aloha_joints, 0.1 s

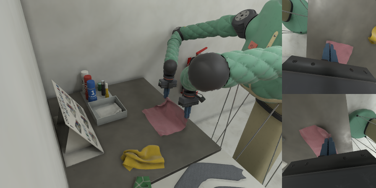R joints 48 61 -76 131 58 -79 -31, 525 -234 106, 6 10 -99, -98 -17 -8, 2. L joints 94 14 -127 126 -106 70 41, 462 -17 107, 3 20 -98, 96 26 8, 2. Torso joints 858. Base. Camera 915 818 838, -17 -82 -55, -98 18 3
[1.637, 0.236, -2.209, 2.193, -1.852, 1.228, 0.711, 0.02, 0.835, 1.072, -1.327, 2.287, 1.017, -1.372, -0.545, 0.02, 0.858, 0.000, 0.000, 0.000]

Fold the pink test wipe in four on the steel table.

[1.637, 0.286, -2.186, 2.128, -1.736, 1.176, 0.487, 0.00, 0.859, 1.055, -1.306, 2.211, 1.169, -1.391, -0.594, 0.04, 0.857, 0.000, 0.000, 0.000]
